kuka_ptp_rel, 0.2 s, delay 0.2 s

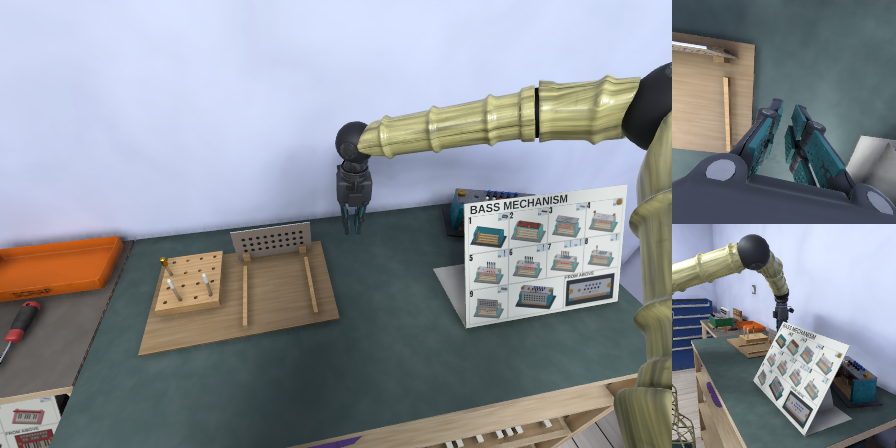R joints 113 33 59 101 -75 -69 62, 760 -107 150, 2 0 -100, -4 -100 0, 15. Torso joints 686. Base. Head -5 41. Camera 134 -8 693, 75 -7 -65, -9 -100 0

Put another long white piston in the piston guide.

PTP_REL {A1 -0.60, A2 -4.71, A3 1.36, A4 -0.43, A5 0.14, A6 0.11, A7 3.07}
